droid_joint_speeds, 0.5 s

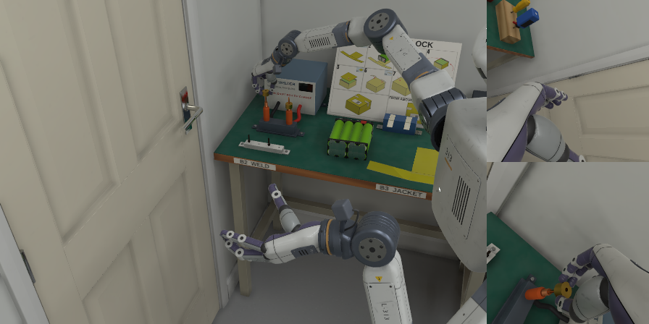R joints -19 104 -17 57 120 -31 -13, 421 -829 159, -9 -18 -98, 89 -46 0, 18, tips 15 29 124, 23 61 125, 6 62 125, -10 43 56, -22 41 51. L joints 41 16 -11 132 29 -85 127, 559 103 430, 53 -84 8, -78 -45 44, 96, tips 15 12 123, 21 -106 124, 4 -106 125, -13 -107 122, -28 -104 102. Torso joints 667. Camera 607 836 1073, -5 -81 -59, -99 10 -6

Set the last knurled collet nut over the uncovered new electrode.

[-0.23, -0.04, 0.14, -0.02, 0.03, 0.09, -0.01, 0.97, 0.000, 0.000, 0.000, 0.000, 0.000, 0.000, 0.000, 0.000, 0.000, 0.000, 0.000, 0.000, 0.000, 0.000, 0.000, 0.00, 0.00, 0.00, 0.00, 0.00, 0.00, 0.00, 0.00, 0.000, 0.000, 0.000, 0.000, 0.000, 0.000, 0.000, 0.000, 0.000, 0.000, 0.000, 0.000, 0.000, 0.000, 0.000, 0.001]
